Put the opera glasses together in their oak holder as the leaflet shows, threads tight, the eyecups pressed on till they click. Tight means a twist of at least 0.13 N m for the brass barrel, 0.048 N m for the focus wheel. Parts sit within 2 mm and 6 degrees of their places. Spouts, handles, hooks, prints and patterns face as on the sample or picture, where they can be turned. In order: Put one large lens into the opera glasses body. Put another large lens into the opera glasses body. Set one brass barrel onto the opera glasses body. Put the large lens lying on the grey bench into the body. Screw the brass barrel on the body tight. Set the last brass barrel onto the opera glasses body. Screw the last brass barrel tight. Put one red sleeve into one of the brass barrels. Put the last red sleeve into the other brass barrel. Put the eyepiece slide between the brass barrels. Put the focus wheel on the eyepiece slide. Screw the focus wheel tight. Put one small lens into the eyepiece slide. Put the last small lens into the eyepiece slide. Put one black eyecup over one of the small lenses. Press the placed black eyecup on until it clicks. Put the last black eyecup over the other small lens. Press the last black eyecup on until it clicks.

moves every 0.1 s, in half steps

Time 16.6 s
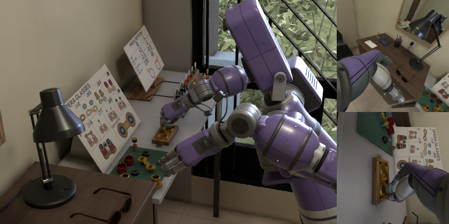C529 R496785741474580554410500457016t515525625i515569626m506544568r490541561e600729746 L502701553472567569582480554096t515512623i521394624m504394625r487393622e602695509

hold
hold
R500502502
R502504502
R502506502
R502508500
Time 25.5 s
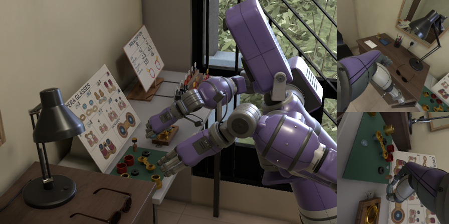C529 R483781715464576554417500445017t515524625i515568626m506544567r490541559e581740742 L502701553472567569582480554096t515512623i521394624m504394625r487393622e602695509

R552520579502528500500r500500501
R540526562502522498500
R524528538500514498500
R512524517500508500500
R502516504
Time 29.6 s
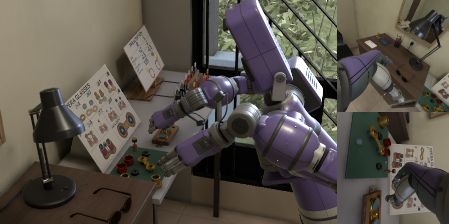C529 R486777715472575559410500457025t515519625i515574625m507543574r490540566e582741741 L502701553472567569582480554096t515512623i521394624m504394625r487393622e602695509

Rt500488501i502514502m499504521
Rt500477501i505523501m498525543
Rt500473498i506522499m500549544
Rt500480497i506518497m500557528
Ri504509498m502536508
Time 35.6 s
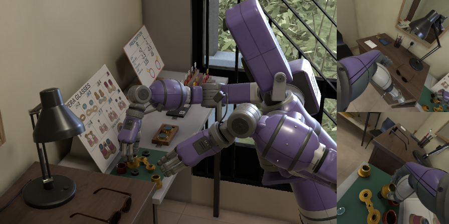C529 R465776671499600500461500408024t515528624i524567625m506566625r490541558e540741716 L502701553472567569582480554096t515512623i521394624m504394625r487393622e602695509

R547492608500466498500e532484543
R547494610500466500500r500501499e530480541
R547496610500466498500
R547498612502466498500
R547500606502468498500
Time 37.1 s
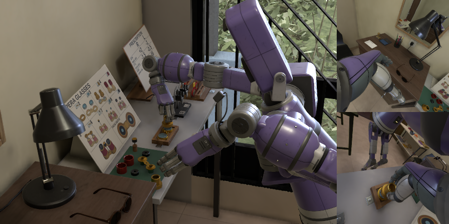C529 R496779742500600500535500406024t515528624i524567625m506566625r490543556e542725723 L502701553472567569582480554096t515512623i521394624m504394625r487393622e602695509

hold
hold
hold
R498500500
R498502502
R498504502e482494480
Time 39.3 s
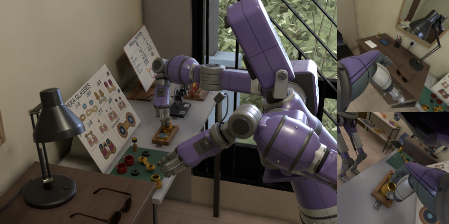C529 R495784744508599493475495403023t518530624i525569625m507567625r490543556e539725719 L503701553472567569582480554096t515512623i521394624m504394625r487393622e602694508

R517504488523622512500t499515495i497485496m499490496 Le499506506
R524504479534630515500t496514496i497484496 Le499506506
R533504471546638518500t497515495i497487497m500492497 Le499506506
R542506460557646522500e500500500 Le499506506
R551502447571652527500e489494491 Le499506506
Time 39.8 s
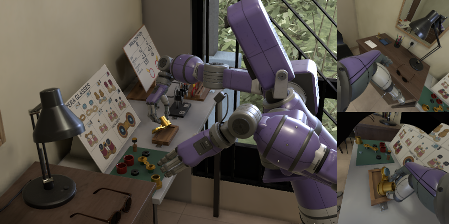C529 R491784749526593473414510450023t518530623i525569625m506566626r490543556e542725722 L503701553471567569582480554096t515512623i521394624m504394625r487393622e602695508

R560496434584658534500e478486476 Le499506506
R567492425597662545500 Le499506506
R574492420608662555500t504519495i498492498m499489494 Le499506506
R582492415619662562500t508520495i498494499 Le499506506
R592494410628656572500 Le499506506
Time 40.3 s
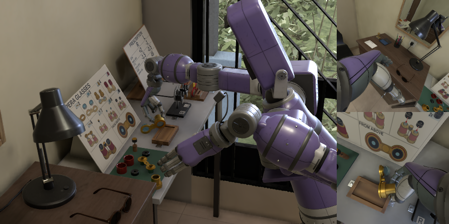C529 R486785751548579460431561538023t509527623i525564624m507566626r490543556e535723713 L503701553471567569582480554096t515512623i521394624m504394625r487393622e602694508

R600496412631638581500t513521494i498497500 Le499506506
R608494417626616592500t511522493i498494499m499492496 Le499506506
R611490427610592598500t505521494i499491498m499494498 Le499506506
R613494442586568596500 Le499506506
R606494455567558588500t500519494i499488497m500497499 Le499506506
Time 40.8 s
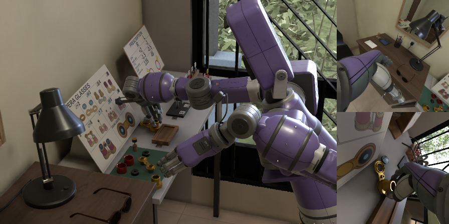C529 R486787746535592482533506594020t522531624i524570626m505560623r490543556e526729694 L502701553472567569582480554096t515512623i521394624m504394625r487393622e602694508

R599496460554556577500 Le499506506
R589500463543558566500t495514496i497485496m501498499 Le499506506
R579500470530540557500 Le499506506
R564494478521508550500t498515496i498488497m500492497 Le499506506
Rt501516495i499491498 Le499504506
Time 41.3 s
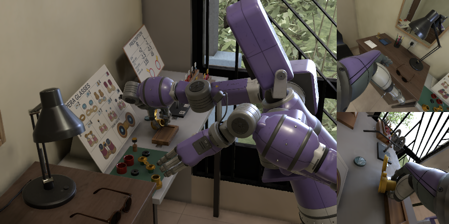C529 R490788744519598493578490562017t517531623i524565625m506561624r490543556e526731693 L502701553472567569582480554096t515512623i521394624m504394625r487393622e602695508

R554488478514484543500 Le499504506
Rt503518494 Le499504506
Le499504506
Le499504506
R500500500500500500500
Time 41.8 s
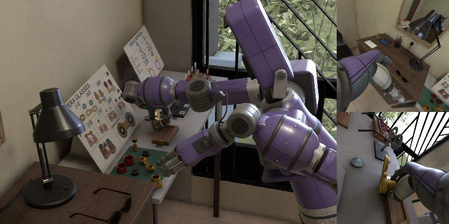C529 R491788744518598494580490560016t517532623i525565625m506559623r490543556e526731694 L502701553472567569582480554096t515512623i521394624m504394625r487393622e602695508

hold
hold
R504498500t503518495i498490498
hold
hold
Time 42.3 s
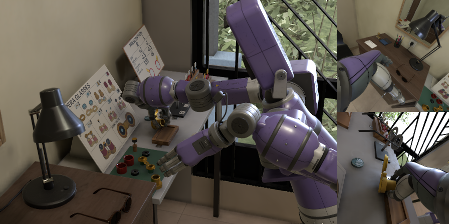C529 R490788744517598494580490560015t518532623i525566626m506559623r490543556e526731694 L502701553472567569582480554096t515512623i521394624m504394625r487393622e602694508

Ri497488497m500494498
hold
R502496502
R502494502
R502490502
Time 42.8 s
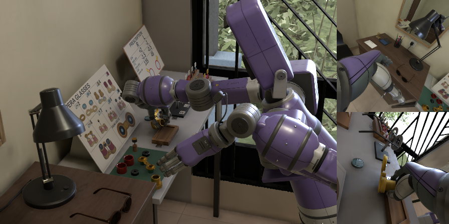C529 R490788744517598494579490560015t519532624i524566626m506558623r490543556e526730695 L502701553472567569582480554096t515512623i521394624m504394625r487393622e602694508

R502488500
R500488500
R500488500t501519494i498487497
R500488500
R498490500t499513496i499489497m500498499
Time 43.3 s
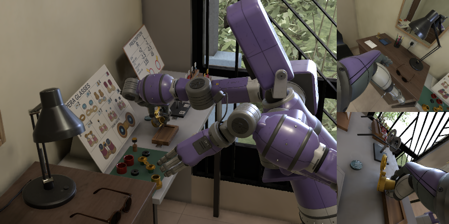C529 R490785744518598493580490560015t520533624i525567627m506557623r490543556e526729694 L502701553472567569582480554096t515512623i521394624m504394625r487393622e602694508

R498492500t499512496
hold
Rt499513496m500498500
hold
hold
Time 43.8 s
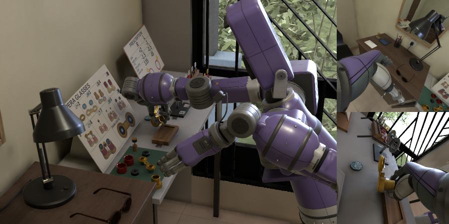C529 R490784744518598493580490560015t519532624i525567626m506558623r490543556e526728695 L502701553472567569582480554096t515512623i521394624m504394625r487393622e602694508

hold
R498496500
R498492500
R496488502
R496486502e512484535
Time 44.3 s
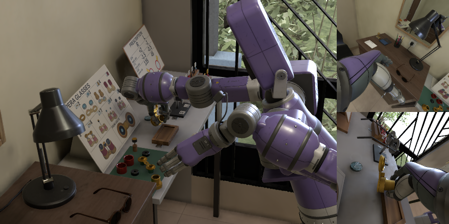C529 R490783744518598493580489560015t519532624i525567626m506558624r490543556e526727696 L502701553472567569582480554096t515512623i521394624m504394625r487393622e602694508

R496482502t500514496
R496480502t500516495i498488497m500496499
R496480500t500518494i497487496m500496498
R496480500t500519493m500495498e505486510
R498486500500498500500t500520493i497486496e511486525
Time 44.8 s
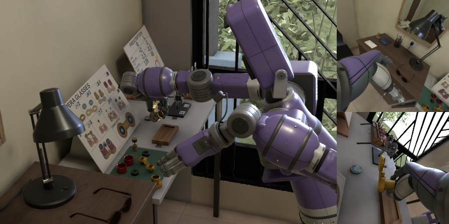C529 R489778744518598493580490560014t519532624i525566626m506557623r490543556e527724701 L502701553472567569582480554096t515512623i521394624m504394625r487393622e602694508

R500492502500494500500e516486541
R498492500500488500500e525484548
R500492500500482500500e529480553
R500490498500476500500
R502490500500472500500
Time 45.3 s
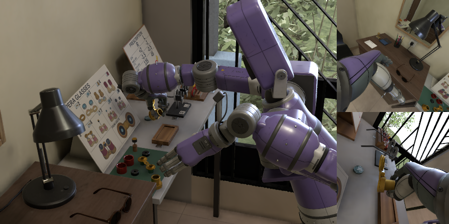C529 R489776745519598496571489569014t519533624i525566626m506557623r490543556e534719712 L502701553472567569582480554096t515512623i521394624m504394625r487393622e602694508

R502492500500466500500
R502492500498462502500
R502492498498460500500
R502492498500462500500
R502494498500462500500
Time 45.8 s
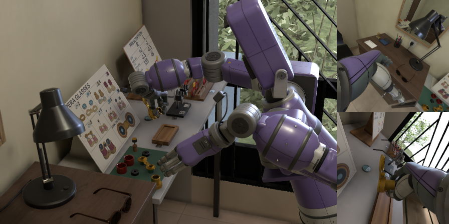C529 R489774745519598502546490588014t519533624i525566626m506557623r490543556e542715723 L502701553472567569582480554096t515512623i521394624m504394625r487393622e602694508

R504496498500462500500
R504494498500460500500e531480529
R504494500500460500500
R504496500498462500500
R506496499498462500500
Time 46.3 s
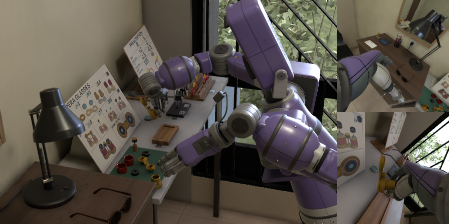C529 R490773745517598508513490599014t519533624i525566626m506557623r490543556e550712731 L502701553472567569582480554096t515512623i521394624m504394625r487393622e602694508

R506496499500462500500
R506496497500462500500
R506498497502462498500
R506498499501462494500e530488517
R504498500503462492500
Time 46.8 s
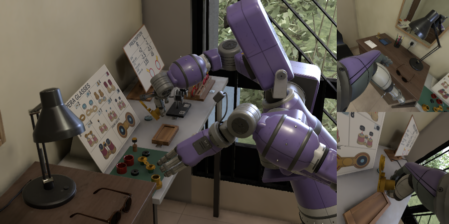C529 R491773744516598514479489597014t519533624i525566626m506557623r490543556e559710736 L502701553472567569582480554096t515512623i521394624m504394625r487393622e602694508

R504498498505462489500
R506500497509464489500
R506498497509466489500
R506500497511466487500
R504500496513466487500
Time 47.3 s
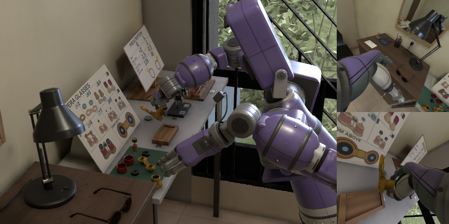C529 R493773744520594527448487584014t519533624i525566626m506557623r490543556e564708739 L502701553472567569582480554096t515512623i521394624m504394625r487393622e602694508

R506500495515466486500t502518494i497485496m500497499e508490503
R506500497517468486500
R506500497517468488500
R506502495519470488500
R506502495521470488500
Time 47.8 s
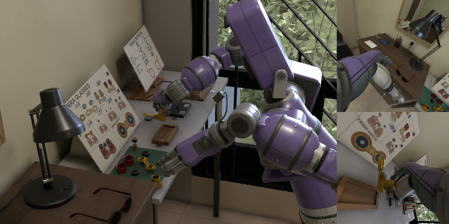C529 R494773744520586547424483563014t519533624i525566626m506557623r490543556e566707740 L502701553472567569582480554096t515512623i521394624m504394625r487393622e602694508

R508502495521470490500
R508502495523470490500
R508504497523470492500e517514508
R508504497523470494500e515518507
R508504497523472494500e521520510
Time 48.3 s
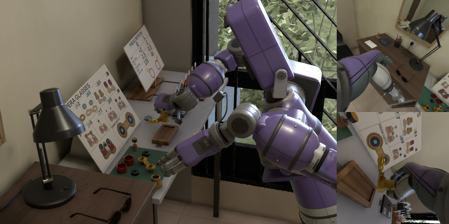C529 R495773744511573567409480537014t519533624i525566626m506557623r490543556e569709741 L502701553472567569582480554096t515512623i521394624m504394625r487393622e602694508

R508504497526472495500e519524508
R508504497526472497500e525528510
R508508497526470497500e531530511
R508506497526470499500e535530511
R508508499524474500500e531526509
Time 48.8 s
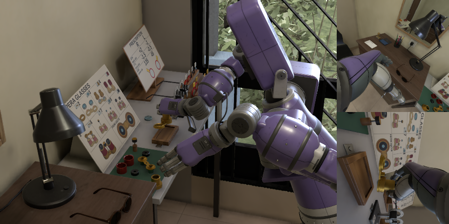C529 R497774744494555583403477508014t519533624i525566626m506557623r490543556e576716744 L502701553472567569582480554096t515512623i521394624m504394625r487393622e602694508

R508506499520476500500e531522507
R506506499516478500500
R504502500512482503500
R502504500510488503500e516514502
R502502500506492501500
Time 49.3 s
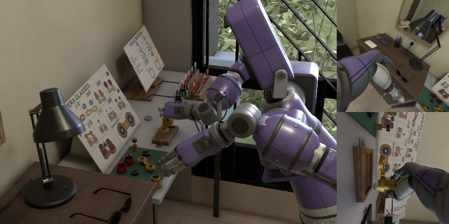C529 R497774744479543588404477488013t519533624i525566626m506557623r490543556e582720745 L502701553472567569582480554096t515512623i521394624m504394625r487393622e602694508

hold
hold
hold
hold
R500502500502502502500t500518494m500498500
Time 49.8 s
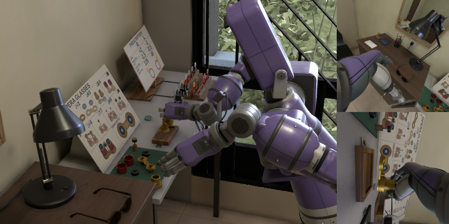C529 R497775744477542588404477486013t519533624i525566626m506557623r490543556e583720745 L502701553472567569582480554096t515512623i521394624m504394625r487393622e602695508

R500506500502504502500
R500514500504508502500
R498518500504508504500
R498522498504506504500
R500522500
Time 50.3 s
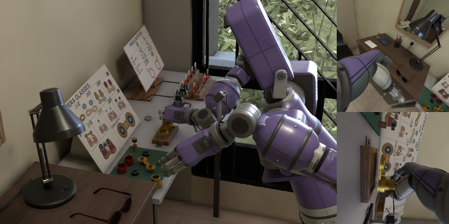C529 R497778744481538590404475490013t518534624i526566626m506557624r490543556e578723744 L502701553472567569582480554096t515512623i521394624m504394625r487393622e602695508

R502516500
R500510500
R500504498
hold
hold
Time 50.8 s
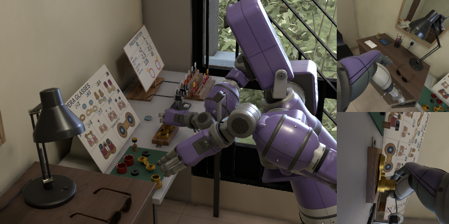C529 R498781744481538591404475491013t518534624i526566626m506557624r490543556e577725743 L502701553472567569582480554096t515512623i521394624m504394625r487393622e602695508

hold
R500500500500500498500
R498500500497502494500
R496500502497502490500t502517494i497485495m500496498
R494502503495502486500
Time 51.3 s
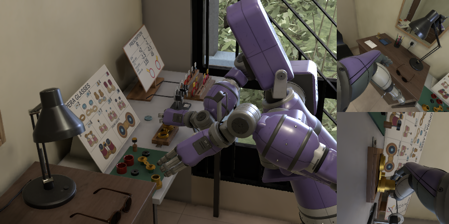C529 R497781744484540590402479492013t518533624i526566626m506557623r490543556e577724743 L502701553472567569582480554096t515512623i521394624m504394625r487393622e602695508

R494502503495502488500
R496504500497502494500
hold
R500504500
Rt501518494m500498500
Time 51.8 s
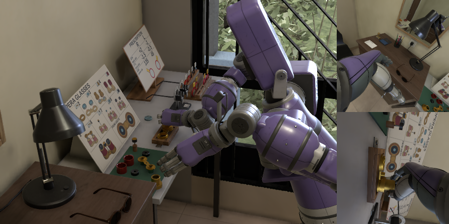C529 R497782745487542590402483493013t519533624i526566626m506556623r490543556e576724743 L502701553472567569582480554096t515512623i521394624m504394625r487393622e602695508

R500502500
R498500500
R498500500
R500500500500498504500
R502502498503498508500
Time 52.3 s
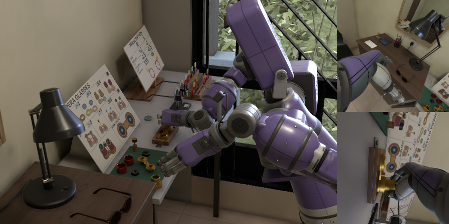C529 R496782745485542590402482492013t518533624i526566626m506557624r490543556e576724743 L502701553472567569582480554096t515512623i521394624m504394625r487393622e602695508

R504504498503498510500
R504504498503498510500
R504504500503498510500
R506506499505498510500
R504504498503500508500
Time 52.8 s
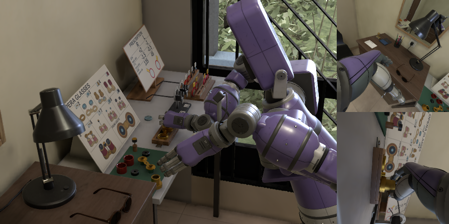C529 R497783744481537591404474490013t518534624i526566626m506557624r490543556e577726743 L502701553472567569582480554096t515512623i521394624m504394625r487393622e602695508

R502504498
R500502500500500502500
hold
R502502500t503517494m500496498
hold
hold
R500500500
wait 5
Rt502509497i498492498m500499499
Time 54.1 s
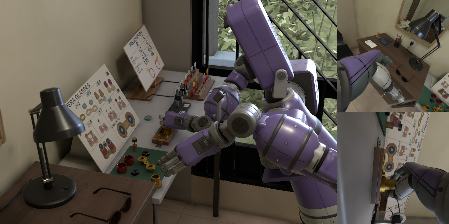C529 R497784744480537591404472490013t518534624i526566626m505557623r490543556e577727743 L502701553472567569582480554096t515512623i521394624m504394625r487393622e602695508

R500500500500502500500t499500500i500499500m500499500
R500500500500504500500t500499500i500501500m500501500
R500498500t500499500i500501500m500502500
R500488500t500499500i500502500m500502500
R498476500500502500500t500498500i500502500m500503500
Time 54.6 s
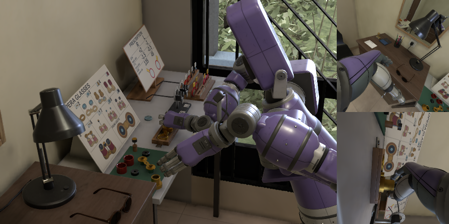C529 R498782744482537591404473492018t518531624i526569626m505559624r490543556e576727743 L502701553472567569582480554096t515512623i521394624m504394625r487393622e602695508

R496458502496506496500t499491500i499507499m500511501r500499504
R492448505489510493500t498486500i498510499m500517501r500498506
R483450510475522488500t498488500i498507499m501514501r500497507
R473460515462534482500i499503500m501508501r500499505
R468466517454540481500r500500504e459462490
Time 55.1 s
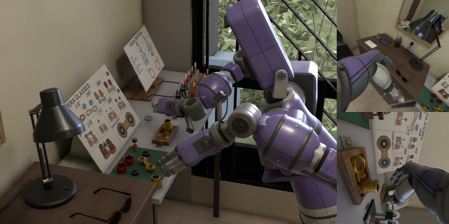C529 R494772746503555584402483514045t516517624i524578625m506576625r490540564e575721743 L502701553472567569582480554096t515512623i521394624m504394625r487393622e602695508

R470470517450540483500t499499500
R473476515455534488500m500501500
R479484514461526494500
R487492511472518499500
R493498507482512500500
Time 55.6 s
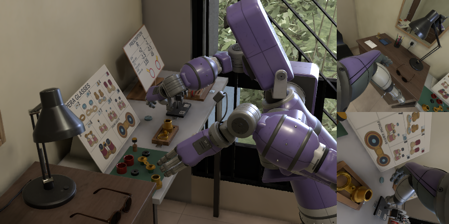C529 R490768749525578558408499540047t515516624i524578626m506577625r490541566e568715741 L502701553472567569582480554096t515512623i521394624m504394625r487393622e602695508

hold
hold
hold
Rt500499500i500501500m500499500
Rt500493501i498508501m499489495
Rt500483501i495518501m499474480
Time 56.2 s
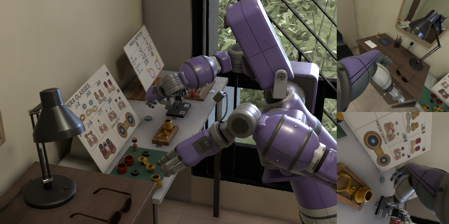C529 R490768749526579556409500542050t515512625i523583626m506570622r490541566e568715741 L502701553472567569582480554096t515512623i521394624m504394625r487393622e602695508

Rt500476499i495521499m499469460
Rt500479498i494519497m500480461
Ri498511498m501493472
Ri497505499m501498490
Rm501499494
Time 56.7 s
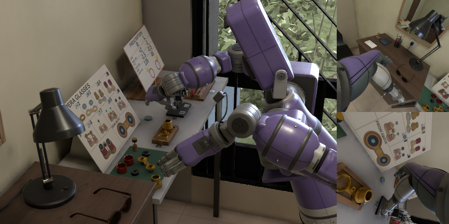C529 R490769749526579556409500542072t515488623i517606624m506543577r490541566e568715741 L502701553472567569582480554096t515512623i521394624m504394625r487393622e602695508

hold
hold
R498500502t500509501i499496501
R498500502498502500500t500515501i499490501
R498500504498504500500t500515501i500488501
R496500504498504502500t500512500i500491500
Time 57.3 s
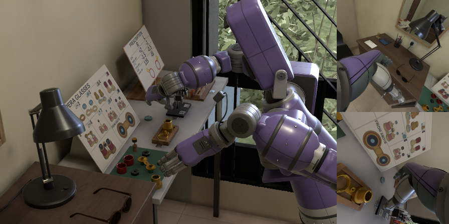C529 R489768750526579555410500543052t515502624i515593626m507543574r490541566e568715741 L502701553472567569582480554096t515512623i521394624m504394625r487393622e602695508

R495502509496506502500t500512500i500491499
R493502511496508502500t500513500i500490500
R491502515496508502500t500505500i500490500
R490504517494508505500t500503500i500494500
R488506519494510505500t500502500i500495500
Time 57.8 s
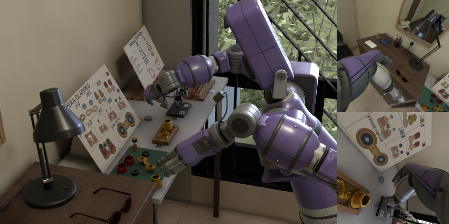C529 R488769753528582551413500549032t515514625i515580626m507543574r490541566e566716740 L502701553472567569582480554096t515512623i521394624m504394625r487393622e602695508

R486508521494510505500i500496500
R482510524494512505500t500503500
R483514528494512505500t500504499i500494499
R483516528494510505500t500501500i500499500
R483520532494510505500
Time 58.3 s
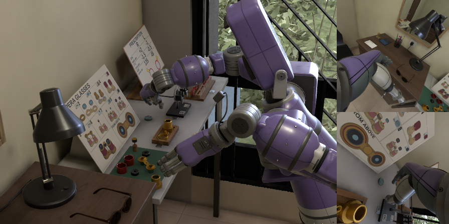C529 R484772759530585543418499557025t515519624i515573625m507543574r490541566e563718738 L502701553472567569582480554096t515512623i521394624m504394625r487393622e602695508

R481522532494510505500e477504488
R479524530494512505500
R481526530494510505500
R483532530494510503500
R483530530496508502500
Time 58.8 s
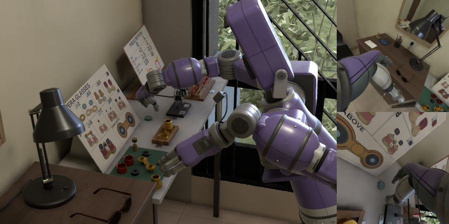C529 R479779766531588536424500565027t515518625i515575626m507543574r490541566e557720735 L502701553472567569582480554096t515512623i521394624m504394625r487393622e602694508

R484528524496506504500
R486528521498506504500
R490526519498506502500
R491520513498504502500
R495514509
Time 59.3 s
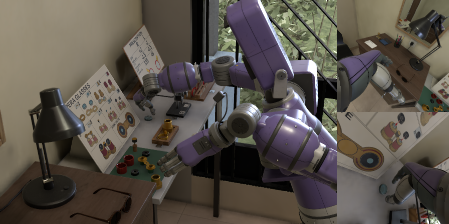C529 R476786771531590532427501569027t515518625i515575626m507543574r490541566e552724731 L502701553472567569582480554096t515512623i521394624m504394625r487393622e602694508

R496506504
hold
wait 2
R500502500
R500508500
R502512500
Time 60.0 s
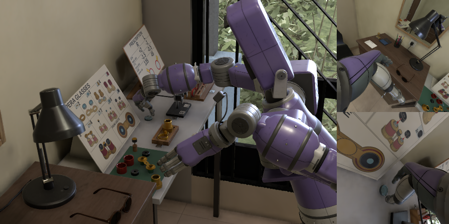C529 R475787772530590532427500569027t515518625i515575626m507543574r490541566e551725730 L502701553472567569582480554096t515512623i521394624m504394625r487393622e602694508

R502512498
R500512498
R500512500
R500512500
R500512500
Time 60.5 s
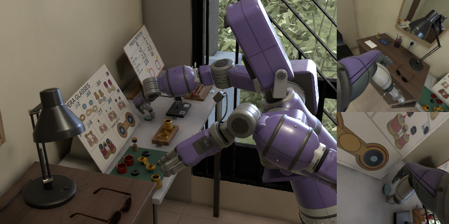C529 R475790772530590532427500569027t515518625i515575626m507543574r490541566e551727730 L502701553472567569582480554096t515512623i521394624m504394625r487393622e602694508

R500512498
R500512500
R500512500
R500510500
R500506500
